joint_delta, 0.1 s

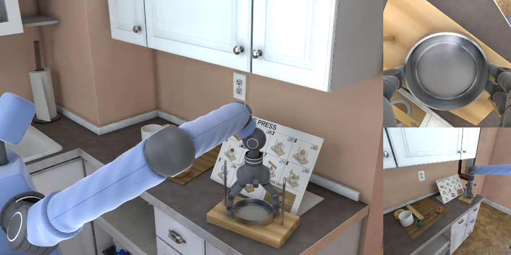R joints 146 44 -143 98 -76 35 -10, 744 -451 976, 0 0 -100, -78 63 0, 132, tips 0 -79 178, 15 75 179, -15 75 179. Torso joints 446. Base. Camera -129 -1420 1826, 50 77 -39, 83 -56 -3

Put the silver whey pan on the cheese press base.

R498500500499501500500482t500508501i500494501m500494501 B500500500
